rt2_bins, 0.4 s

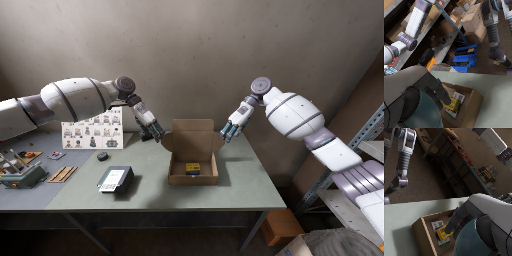R 736 -201 235, 13 13 -98, -59 81 3, 54, tips 22 20 153, 30 94 155, 6 94 155. L 738 195 236, 13 -13 -98, 60 80 -3, 57, tips 22 -19 153, 30 -97 155, 6 -97 154. Base. Head 0 33. Camera 213 0 622, 84 0 -54, 0 -100 0

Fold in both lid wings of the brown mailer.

0 151 153 103 116 131 168 147 128 128 128 128 128 128 128 128 128 152 103 104 140 131 86 154 128 126 128 128 131 128 128 128 128 128 128 128 128 128
